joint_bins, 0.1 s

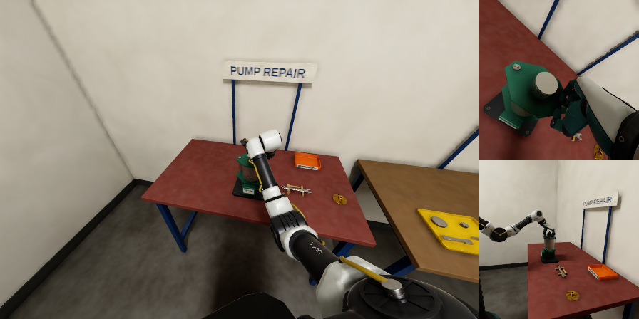R joints 40 14 79 -4 -85 23, 605 -380 220, 0 0 -100, 87 -50 0, 9, tips 18 30 106, 18 65 108, 6 43 74, -10 40 66, -21 39 60. Torso joints 438. Base. Camera 74 -36 733, 73 -30 -62, -38 -92 0

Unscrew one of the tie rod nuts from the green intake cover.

129 129 126 129 129 128 22 128 128 128 128 128 128 128 128 128 128 128 128 128 128 128 128 128 128 128
